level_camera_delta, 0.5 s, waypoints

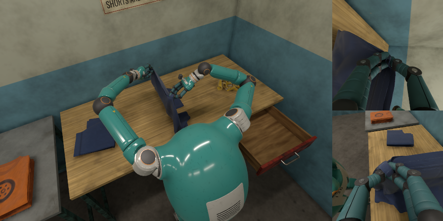R -20 750 797, -76 60 -23, -29 0 96, 0, tips 0 -2 143, 12 8 148, -12 -1 145. L -164 750 1078, 51 35 79, 28 -93 23, 0, tips 0 8 146, 12 -4 148, -12 -4 147. Base. Camera 1871, -6 73 68, 100 8 0

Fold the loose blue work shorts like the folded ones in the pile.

R436562467503498493500t500518490i500479490m500485491 L435561469494502507500t500474485i500522488m500518490 B500500500
